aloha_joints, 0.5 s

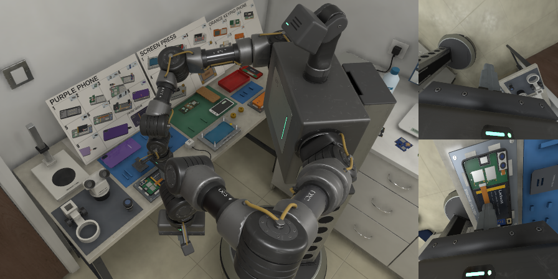R joints 84 5 -110 82 -69 -3 126, 515 -61 852, 0 -1 -100, 66 -75 1, 0. L joints 130 47 -124 123 -73 21 66, 439 333 1106, 0 0 -100, 100 -9 0, 0. Torso joints 788. Base. Camera 411 741 1967, -6 -66 -75, -100 9 0
[2.268, 0.818, -2.156, 2.151, -1.280, 0.359, 1.154, 0.00, 1.466, 0.094, -1.916, 1.439, -1.210, -0.061, 2.202, 0.00, 0.788, 0.000, 0.000, 0.000]

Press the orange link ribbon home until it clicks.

[2.264, 0.813, -2.157, 2.139, -1.279, 0.360, 1.146, 0.00, 1.442, 0.088, -1.928, 1.401, -1.193, -0.067, 2.174, 0.00, 0.787, 0.000, 0.000, 0.000]
